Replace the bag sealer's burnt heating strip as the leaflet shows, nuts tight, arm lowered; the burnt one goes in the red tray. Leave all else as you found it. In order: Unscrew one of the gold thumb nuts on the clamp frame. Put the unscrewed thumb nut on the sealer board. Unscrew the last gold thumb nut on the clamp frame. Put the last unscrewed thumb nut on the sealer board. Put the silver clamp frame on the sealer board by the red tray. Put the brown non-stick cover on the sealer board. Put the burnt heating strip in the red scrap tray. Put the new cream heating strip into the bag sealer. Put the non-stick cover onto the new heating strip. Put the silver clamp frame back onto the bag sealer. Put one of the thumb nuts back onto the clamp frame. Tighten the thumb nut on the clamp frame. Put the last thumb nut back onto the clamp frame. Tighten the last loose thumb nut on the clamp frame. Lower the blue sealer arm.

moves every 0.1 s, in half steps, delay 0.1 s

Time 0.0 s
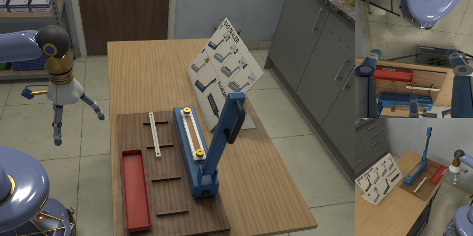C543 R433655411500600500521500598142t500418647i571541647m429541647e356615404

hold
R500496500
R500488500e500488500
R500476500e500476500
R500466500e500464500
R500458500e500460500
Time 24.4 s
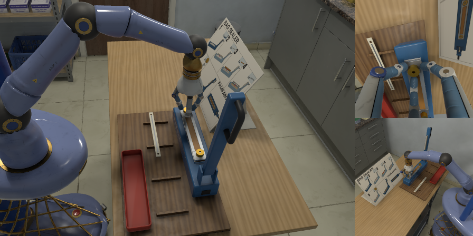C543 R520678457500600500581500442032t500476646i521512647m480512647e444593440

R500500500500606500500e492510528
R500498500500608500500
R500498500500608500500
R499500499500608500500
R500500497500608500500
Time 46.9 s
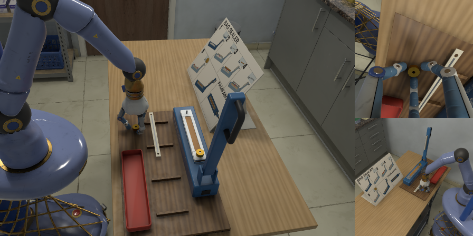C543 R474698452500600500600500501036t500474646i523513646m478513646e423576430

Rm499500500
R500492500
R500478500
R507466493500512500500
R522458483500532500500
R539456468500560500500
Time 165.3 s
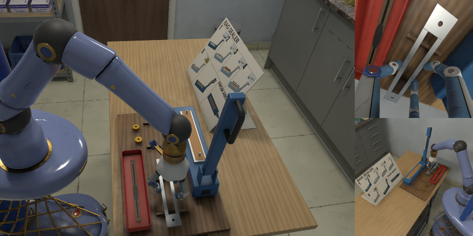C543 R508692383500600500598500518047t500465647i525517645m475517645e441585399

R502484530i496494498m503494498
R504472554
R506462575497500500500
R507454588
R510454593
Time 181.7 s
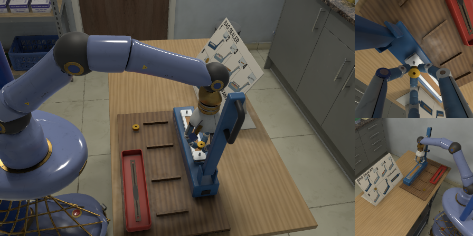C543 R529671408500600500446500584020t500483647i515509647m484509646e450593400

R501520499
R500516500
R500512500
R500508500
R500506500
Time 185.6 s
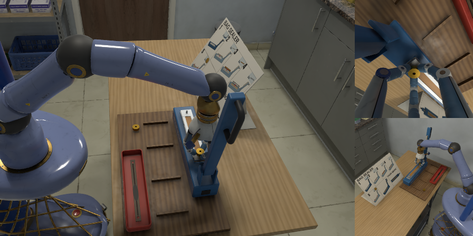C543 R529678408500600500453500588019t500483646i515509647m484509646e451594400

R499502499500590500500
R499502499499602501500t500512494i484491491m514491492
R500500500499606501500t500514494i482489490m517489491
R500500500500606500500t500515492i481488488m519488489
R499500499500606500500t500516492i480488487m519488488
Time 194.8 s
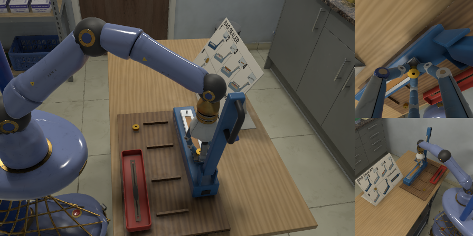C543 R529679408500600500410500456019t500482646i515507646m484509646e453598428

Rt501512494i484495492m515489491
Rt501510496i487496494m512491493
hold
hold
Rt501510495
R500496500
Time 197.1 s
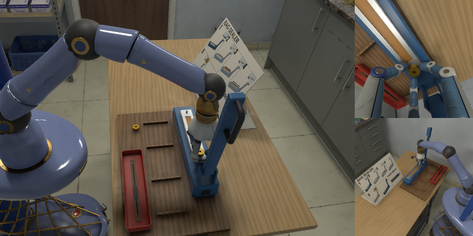C543 R529679408500600500566500425031t500477646i520511646m480511646e451594417

R501498499500394500500
R501498499500394500500
R500500500501394501500
R500500500501394501500
R500500500500394500500e500500486
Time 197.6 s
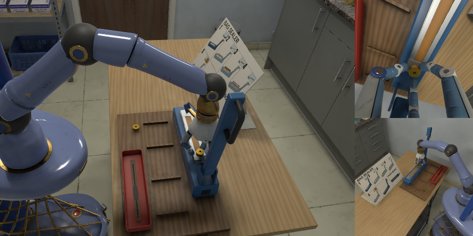C543 R529679408500600500599500516031t500476646i520511646m480511646e451593411

R500500500501394499500
R500500500501394499500
R501498499500394500500
R499498501500394500500
R499500501500394500500
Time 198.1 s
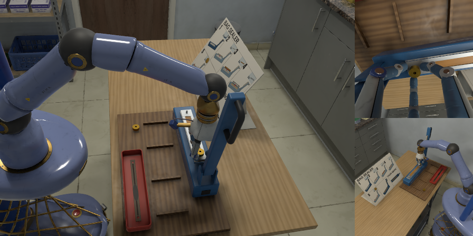C543 R529679408500600500540500592031t500476646i520511646m480511646e451593406

R500500500500394500500
R500500500500394500500
R500500500500402500500
R500500500500440500500
R500500500500478500500
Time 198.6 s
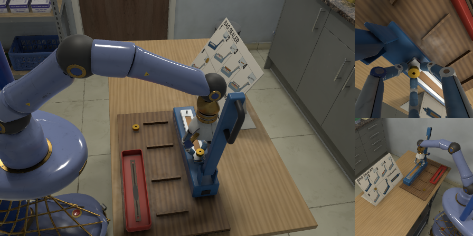C543 R529679408500600500449500586031t500476646i520511646m480511646e451594400

hold
hold
R500498500500504500500t500502500i498499500m502500500
Rt500504500i496498500m503498500
R500500500500504500500
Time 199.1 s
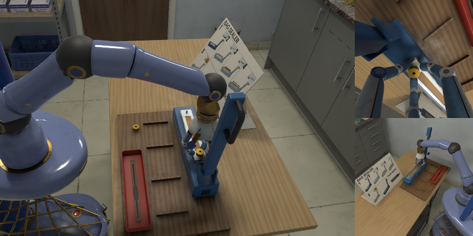C543 R529679408500600500447500585030t500477646i520511646m480511646e451594399

R500500500500508500500t500504500i496498500m503498500
R500500500500516500500t500504500i496498500m500501500
R499500499500528500500t500502500i500501500
R497500500500558500500t500505498i493496497m507495497
R499500501500590500500t500509496i487493493m514491493
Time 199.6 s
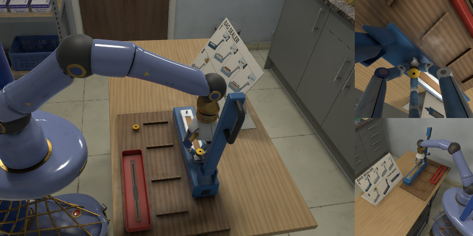C543 R529679408500600500463500593024t500481647i517509647m482512646e451594400

R500500503500604500500t500511494i484491491m517489491
R499500501500606500500t500513493i483492490m517489490
R499498501500604500500t500514492i481492489m518488489
R499498501500604500500t500514493
R499498501500606500500m518487489
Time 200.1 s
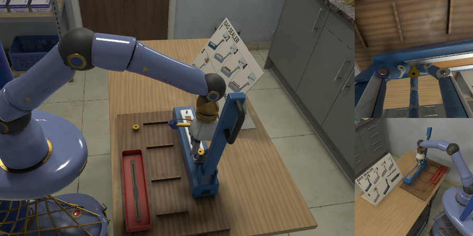C543 R529679408500600500556500583020t500483645i515508645m484510646e451593405

R499498501499606501500
R500498500499606501500
R500498500500604500500
R500498500500604500500
R500498500500606500500
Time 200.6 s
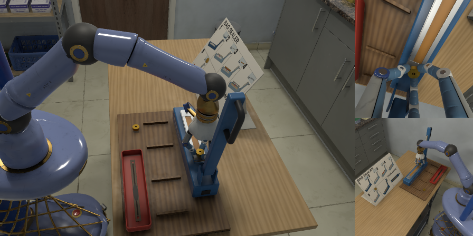C543 R529679409500600500600500498019t500483645i515508645m484510646e451593411

R500498500500606500500
R500498500500604500500
R500498500500606500500
R499498499500606500500
R499498499499604501500e503506528
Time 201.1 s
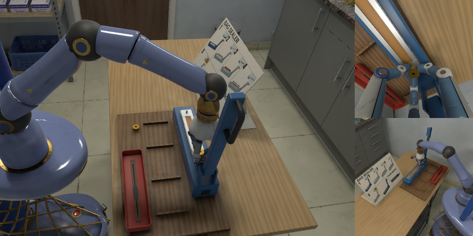C543 R529679409500600500552500415019t500483645i515508645m484510646e451594417

R499498499499604501500
R499498499500606500500
R499498499500606500500
R497498500499606501500
R497498500497604500500
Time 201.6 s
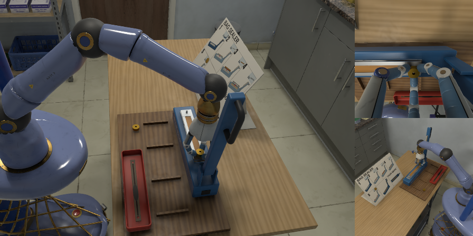C543 R529679408500600501457500410019t500482646i515508645m484510646e452596423

R497498500499604499500
R499498501500598500500
R499498501500562500500
R499498501500522500500i482493490m517487489
hold
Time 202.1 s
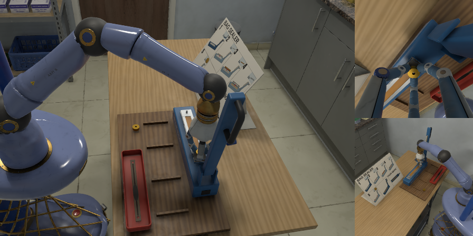C543 R529679408500600500406500465019t500482646i515508645m484510646e453598428

hold
R499498501500496500500t500507497i490496496m509493495
R499498501500494500500t500499500i500499500m501500500
R499498501500486500500i501500500m499501500
R499498501500472500500t500499500i501501500m499501500
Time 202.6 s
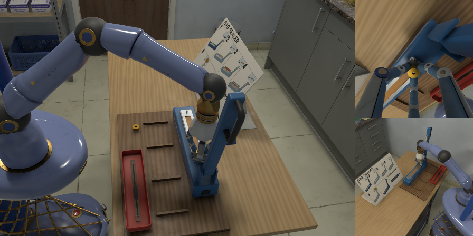C543 R529679408500600500407500463022t500481646i516508646m483510646e453598428

R500500500500442500500t500499499i501501499m498501499
R499500499500410500500t500498500m498501500
R497500500500396500500i501500499
R497500500500394500500t500499500
R499498499500394500500
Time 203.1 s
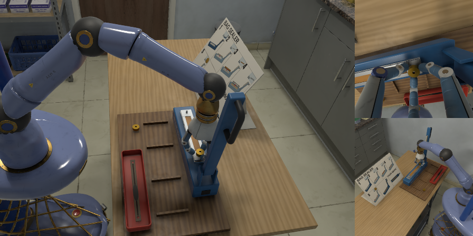C543 R529679408500600500453500411027t500479646i518510646m481511646e452596425

R500500497501394501500i500499500
R499500499501394501500
R499498499501394499500
R499498499501394499500
R501500499500394500500e501500484
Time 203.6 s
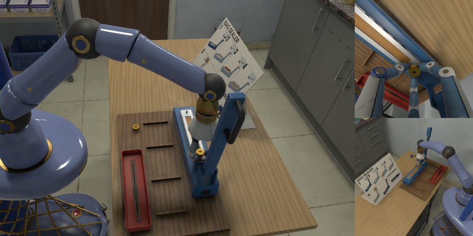C543 R528679408500600500550500413028t500478646i519511646m481511646e451594418

R501500499500394500500i500499500
R500500500500394500500
R500500500501394501500
R500500500501394501500
R500498500500394500500
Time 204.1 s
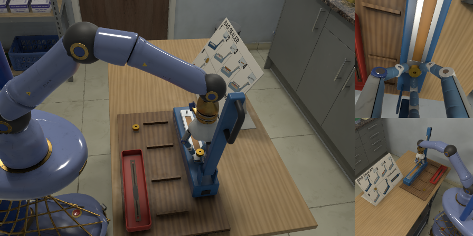C543 R529679408500600500600500496028t500478646i520511646m481511646e451593413

R500498500501394499500
R501500501501394499500
R500500500500394500500
R500500500500394500500
R500500500500394500500t500499500i500501500
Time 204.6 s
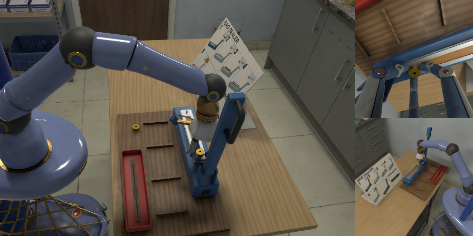C543 R529679408500600500557500582028t500478646i519510646m481511646e451593407

R500500500500394500500i501501500m499501500
R499498501500396500500t500498501m499501501
R499498501500394500500
R500500500501402501500
R500500500501438501500i501501500
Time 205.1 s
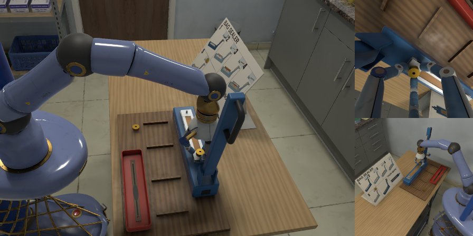C543 R529679408500600500462500592031t500476646i520511646m480512647e451594401

R500500500
hold
hold
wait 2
R500500500500502500500t500505500i497498501m505497500
R500500500500504500500
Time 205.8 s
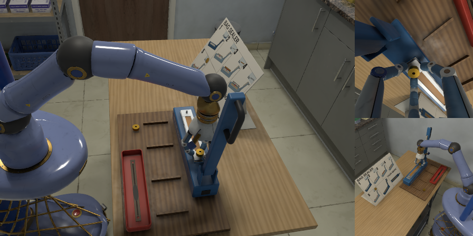C543 R529679408499600500446500584032t500476647i521512646m480512647e451595399

R500498500500504500500t500505500i496498500m505497500
R500498500500506500500t500505500i495497500m501499500
R499500499500514500500t500500499i495497500
R499500499500528500500i498499500
R499500501500560500500t500507497i493496496m511493495
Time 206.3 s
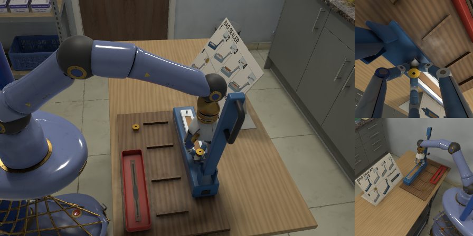C543 R529679408499600500455500589023t500481647i516509648m482511648e451595399

R499500501499590499500t500514495i485492491m518489490
R499500501500602500500t500518492i480489487m523486486
R499500501500606500500i480490488
R499498501499606501500m521486487
R499498501499604501500
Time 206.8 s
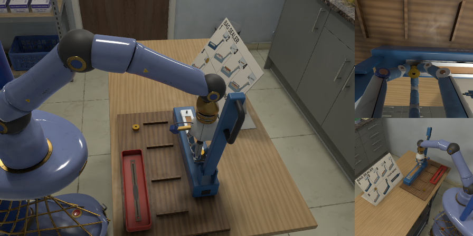C543 R529679408500600500539500592019t500483646i515508646m485511647e451593404

R499500501500606500500
R499498501500606500500
R499498501500606500500
R501498501500604500500
R500498500500604500500
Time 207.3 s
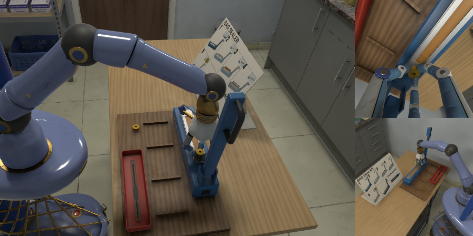C543 R529679408500600500598500517019t500483646i515508646m484511647e451593410

R500500500500606500500e502504530
R500498500500606500500
R500498500499604501500i480491489m520485487
R500500500500604500500
R500498500500606500500
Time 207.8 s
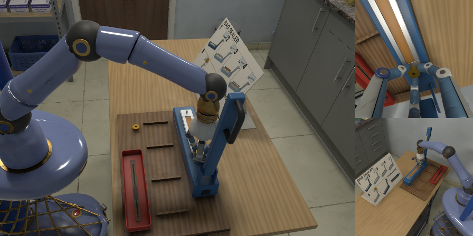C543 R529679409500600500569500427019t500483646i515508646m485511647e451594417

R500498500500606500500
R500498500499606501500
R499498499499606501500
R499498499499604499500
R499498499499604499500
